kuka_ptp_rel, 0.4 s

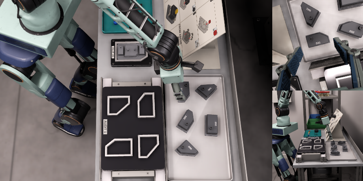R joints 25 28 19 112 -2 28 -28, 544 -45 87, 25 10 -96, 36 -93 0, 80. Torso joints 375. Camera 571 -528 1229, -13 34 -93, 94 35 0

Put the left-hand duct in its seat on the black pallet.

PTP_REL {A1 -1.73, A2 4.81, A3 -1.51, A4 -0.89, A5 -1.02, A6 -3.72, A7 0.96}
